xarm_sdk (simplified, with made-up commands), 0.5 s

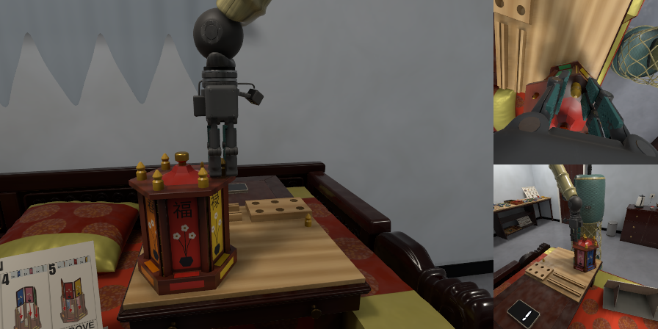R 682 -83 449, 0 0 -100, -92 40 0, 32. Base. Camera 166 191 599, 82 -52 -25, -54 -84 -1
arm.set_servo_cartesian([681.6, -82.6, 448.9, 180.0, 0.2, -113.3])
arm.set_gripper_position(245)
base.move(0.0, 0.0, 0.0)

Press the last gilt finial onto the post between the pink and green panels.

arm.set_servo_cartesian([675.1, -99.1, 501.1, 180.0, 0.2, -113.3])
